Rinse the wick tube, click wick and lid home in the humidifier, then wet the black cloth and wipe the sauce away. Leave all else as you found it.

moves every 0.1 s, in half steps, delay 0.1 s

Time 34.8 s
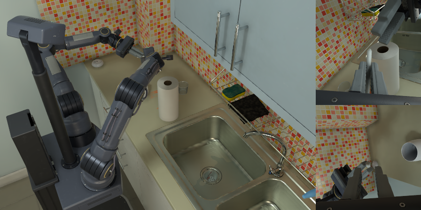C543 R479746609481548585516587454022e468699485 L473752620585530456448528419007e349733620

R492516531
R494512520
R495506511
hold
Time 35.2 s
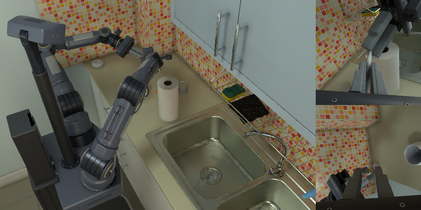C543 R478749616481548586516588455022e469701491 L473752620585530456448528419007e349733620

hold
R499498497500500500478
hold
hold
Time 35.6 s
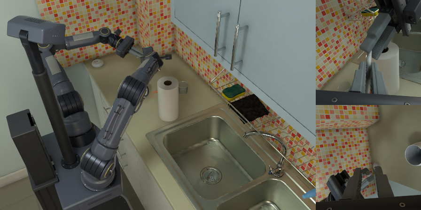C543 R478750616481548586516588455022e469702492 L473752620585530456448528419007e349733620

hold
hold
hold
hold
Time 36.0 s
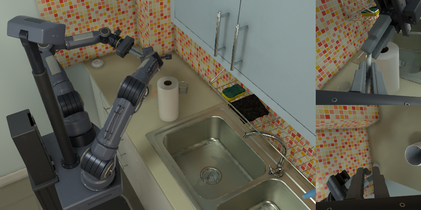C543 R478750616481548586516588455008e469702492 L473752620585530456448528420007e349733620

hold
hold
hold
L499498497500500500516
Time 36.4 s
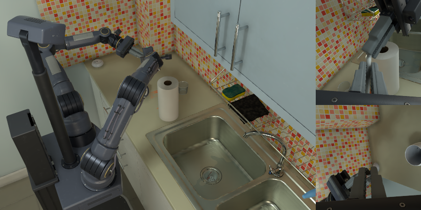C543 R478750616481548586516588455007e469702492 L473752620584530456448528420007e349733620

hold
hold
R498498496
hold
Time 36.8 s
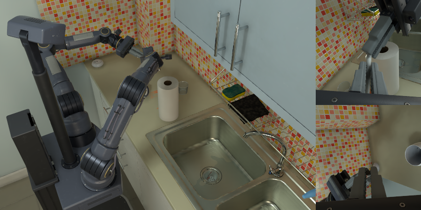C543 R478750616481548586516588455007e469702492 L473752620584530456448528420010e349733620

hold
hold
hold
L489494502
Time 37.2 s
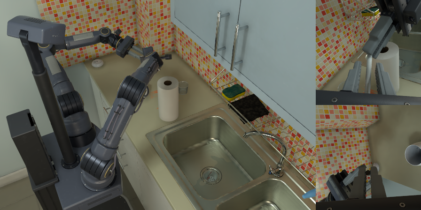C543 R478750616481548586516588455007e469702492 L473752620584530456448528419023e349733620

L472488510
R497504498498500496500 L451494528498496506540
R490512501496498488500 L433512547492492519540
R480530506489496473500 L427532565486486532540
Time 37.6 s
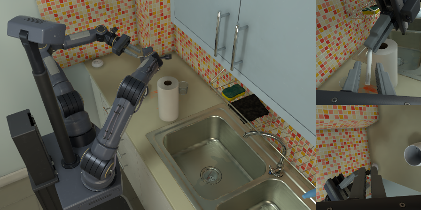C543 R478750616482549585518587454007e469702492 L466751624584533457449526418023e346732618

R467550510481492456500 L425550575483480541540
R459566516474490445500 L423560581482474546540
R456570517469488442500 L423562581482472546540
R457572515467484440500 L423562581483468544533
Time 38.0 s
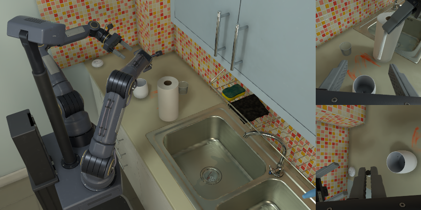C543 R471762619495565576546569444007e458700500 L451762641578551465458501409076e344725612

R455572514464482438500 L422564583486466543500
R458568513463482443500 L424560580487464542500
R455568514459480445500 L422560583489462543500
R464558512466482454500 L420560582491460539500
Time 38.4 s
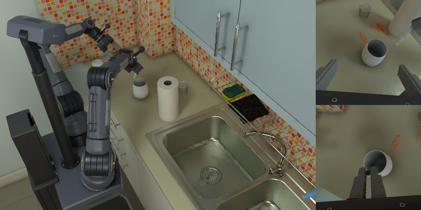C543 R462777623517580557575527440007e436704515 L434775658567571476485481403102e348720611

R474542507474488466500 L423558581493458536500
R483524501484492480500 L423558581494456534500
R491510499 L421560585497452534500
L421558585499452531500e515522524
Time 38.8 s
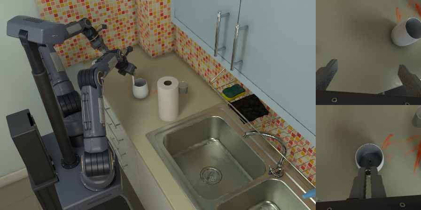C543 R457785625530584545583500444007e424713524 L418788676551585490520476405102e353720613

L419558584502452530500e514526526
L418558585503450528500e516530530
L422556583507450526500e518532531
L422556583509448523500
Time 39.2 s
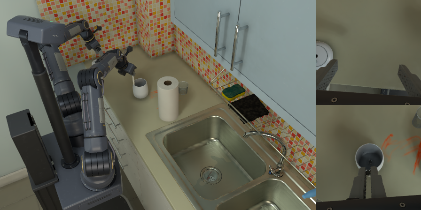C543 R457785625530584545583500444007e424713524 L402800694534594505556485419102e356725618

L424554580510450521500
L436544568511458517500
L457530548510472511500
L476514522506484506500
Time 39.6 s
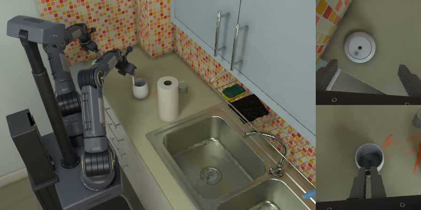C543 R457785625530584545583500444007e424713524 L388811710517597519580498440102e360732624

L490504508
L498500499
hold
hold
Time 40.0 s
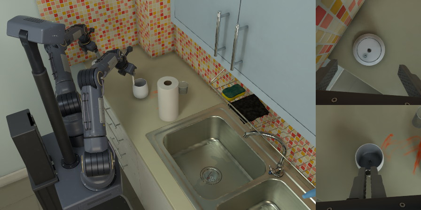C543 R457785625530584545583500444007e424713524 L386812712514597521583500444102e361734625

hold
hold
hold
R498498499
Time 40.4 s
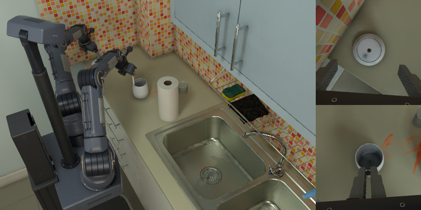C543 R457785625530584545583500444007e424713524 L386812712514597521583500444102e361734625

hold
hold
hold
R503500502
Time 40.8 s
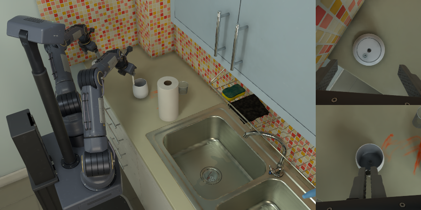C543 R457785625530584545583500444007e424713525 L386812712514597521583500444102e361734625

R510502511
R521506526
R529510536
R529518536
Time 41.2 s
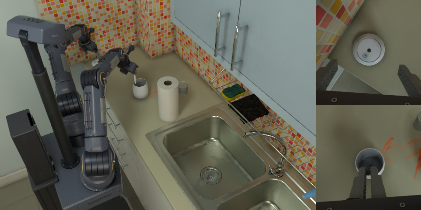C543 R460786629530584545583500444007e426716527 L386812712514597521583500444102e361734625

R521530530
R512544518
R506556506
R501558498
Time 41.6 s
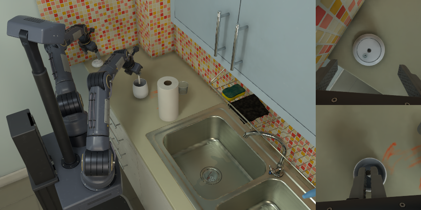C543 R464794635530584545583500444007e430725534 L386812712514597521583500444102e361734625

R499558497
R499546497
R498536496
R498524496
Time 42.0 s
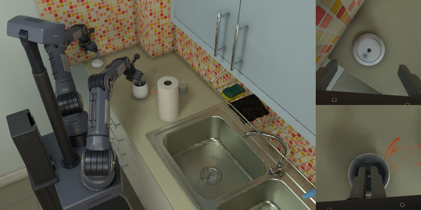C543 R464805635530584545583500444007e430729536 L386812712514597521583500444102e361734625

R499514497
R499510497
R499506497
hold
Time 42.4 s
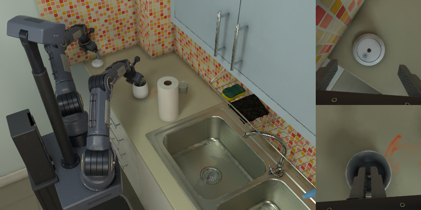C543 R464808636530584545583500444007e430731537 L386812712514597521583500444102e361734625

hold
R498496496
R498492496
R499492497
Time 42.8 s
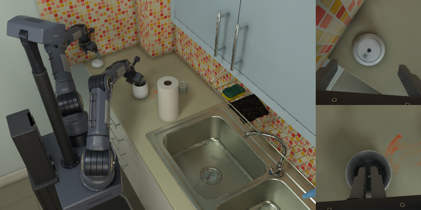C543 R464808635530584545583500444007e430731537 L386812712514597521583500444102e361734625

R499496497
R501500496
R501502496
R499502497
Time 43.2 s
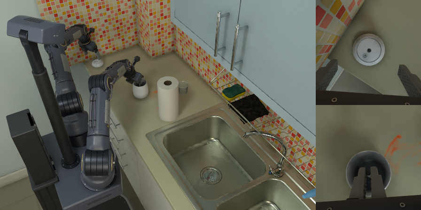C543 R464808635530584545583500444007e430730537 L386812712514597521583500444102e361734625

R499502497
hold
R499500497
hold
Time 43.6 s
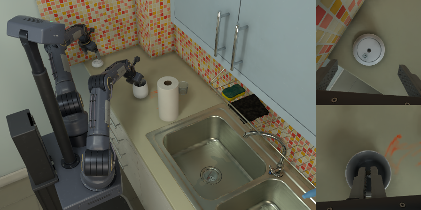C543 R464808635530584545583500444007e430731537 L386812712514597521583500444102e361734625

hold
R499496497
R499492497
hold
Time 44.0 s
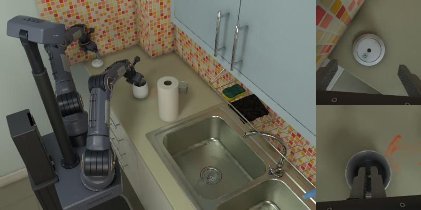C543 R464808635530584545583500444007e430731537 L386812712514597521583500444102e361734625

R499496497
R499500497
R499502497
R499502497
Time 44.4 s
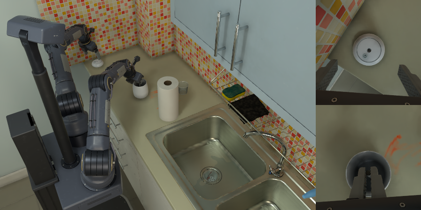C543 R464808636530584545583500444007e430731537 L386812712514597521583500444102e361734625

R499502497
hold
hold
R499496497
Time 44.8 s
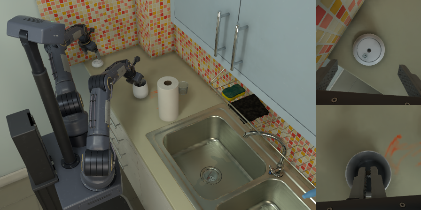C543 R464808636530584545583500444007e430731537 L386812712514597521583500444102e361734625

R499492497
hold
hold
R499500497
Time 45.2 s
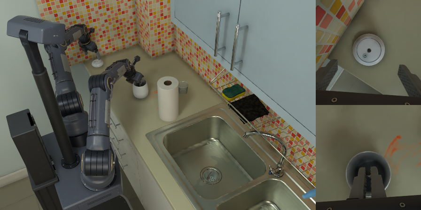C543 R465808636530584545583500444007e430731537 L386812712514597521583500444102e361734625

R499502497
R499504497
hold
hold
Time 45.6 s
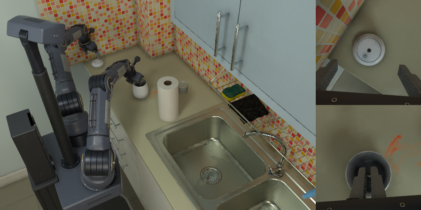C543 R465808636530584545583500444007e430731537 L386812712514597521583500444102e361734625

R499496497
R498492496
hold
R496496495
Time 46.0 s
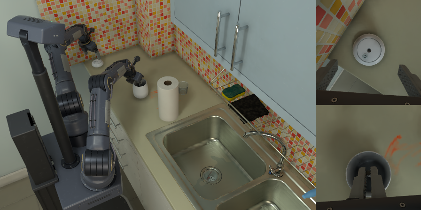C543 R464808636530584545583500444007e430731537 L386812712514597521583500444102e361734625

R499500494
R499502494
R499504497
hold
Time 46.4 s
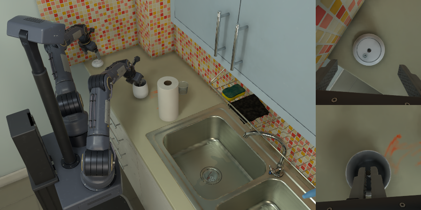C543 R464808635530584545583500444007e430730537 L386812712514597521583500444102e361734625

R499500497
hold
hold
R499496497
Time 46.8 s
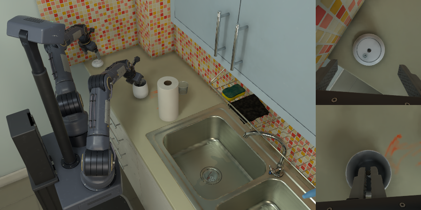C543 R464808635530584545583501444007e430730537 L386812712514597521583500444102e361734625

R499492497
hold
hold
R499500497
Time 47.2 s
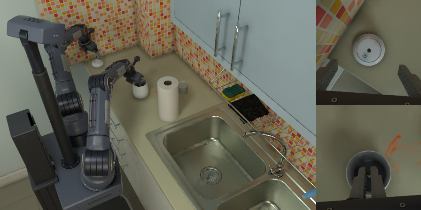C543 R464808635530584545583500444007e430730537 L386812712514597521583500444102e361734625

R499502497
R501502496
R501502496
hold
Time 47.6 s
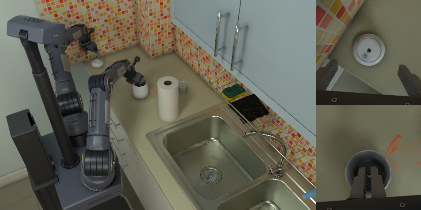C543 R464808635530584545583500444007e430730537 L386812712514597521583500444102e361734625

R499500497
hold
hold
R499496497
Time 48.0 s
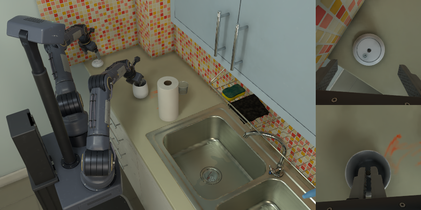C543 R464808635530584545583500444007e430730537 L386812712514597521583500444102e361734625

R499492497
hold
R498496499
hold
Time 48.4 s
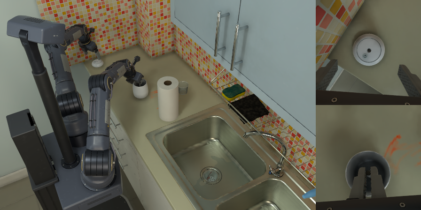C543 R465808635530584545583500444007e430730537 L386812712514597521583500444102e361734625

R499502497
R501502496
R499502497
R499500497
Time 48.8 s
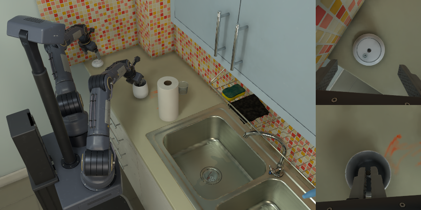C543 R465808635530584545583500444007e430731537 L386812712514597521583500444102e361734625

hold
hold
R499496497
R499492497
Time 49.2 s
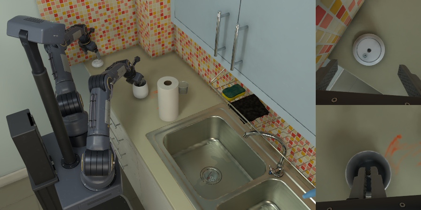C543 R465808635530584545583501444007e430731537 L386812712514597521583500444102e361734625

hold
R498496499
R498500499
R499502497
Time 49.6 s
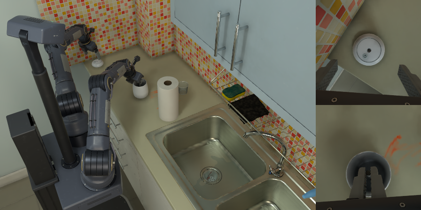C543 R464808636530584545583500444007e430731537 L386812712514597521583500444102e361734625

R499502497
R499502497
hold
hold
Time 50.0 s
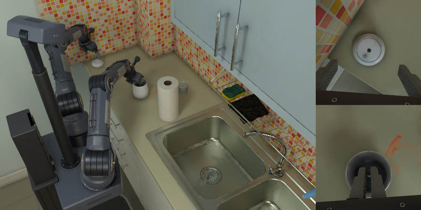C543 R464809636530584545583500444007e430731537 L386812712514597521583500444102e361734625

hold
R499500497
R499502497
R499506497
